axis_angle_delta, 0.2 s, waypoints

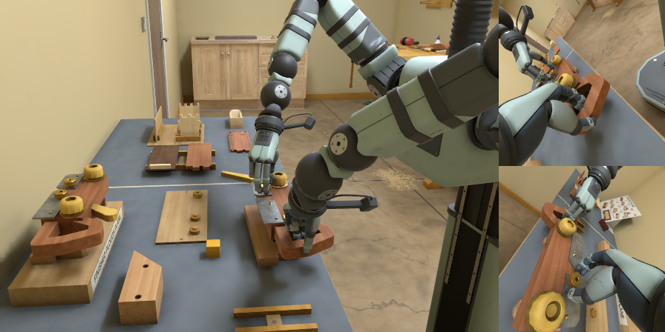R 434 -82 969, 0 -1 -100, 55 84 0, 35, tips 12 16 104, 20 63 106, 5 63 105, -9 34 55. L 419 117 936, 0 1 -100, 9 100 1, 18, tips 13 -24 104, 20 -57 105, 6 -53 105, -8 -36 47. Base. Camera 675 746 1357, -22 -90 -37, -97 24 0

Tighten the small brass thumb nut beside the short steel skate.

right position: 0.1 -0.1 -0.1; rotation: 0.00 0.00 1.00 30.1; thumb: 0.0 0.0 0.0; index: 0.0 0.0 0.0; middle: 0.0 0.0 0.0; ring: 0.0 0.0 0.0
left position: 0.0 -0.1 0.0; rotation: 0.12 0.39 -0.91 0.2; gripper: 0.3; thumb: 0.0 -2.3 -0.8; index: -0.1 1.0 -0.3; middle: -0.1 1.0 -0.5; ring: 0.0 0.0 0.0
base: 0.0 0.0 0.0
